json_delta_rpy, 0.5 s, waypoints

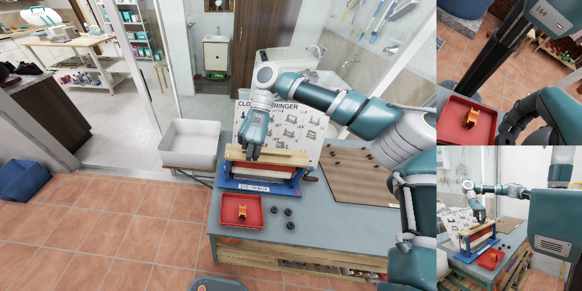R 471 -56 248, 0 1 -100, -97 23 0, 18, tips 15 30 124, 24 63 125, 7 63 125, -10 42 56, -22 42 51. Base. Camera 135 8 621, 69 10 -72, 14 -99 0

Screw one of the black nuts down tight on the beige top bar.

{"arm": {"position": {"x": 75.7, "y": 74.0, "z": -4.5}, "rotation": {"roll": -0.5, "pitch": -0.4, "yaw": 35.3}, "grip": 0.03, "thumb": {"thumb_x": 1.1, "thumb_y": 10.9, "thumb_z": -2.9}, "index": {"index_x": -0.9, "index_y": -5.6, "index_z": -1.4}, "middle": {"middle_x": -0.2, "middle_y": -6.2, "middle_z": -2.2}, "ring": {"ring_x": 0.7, "ring_y": -0.5, "ring_z": 0.6}, "little": {"little_x": 1.1, "little_y": -1.8, "little_z": 1.4}}, "base": {"forward": 0.2, "left": 0.3, "turn_left": 0.0}}
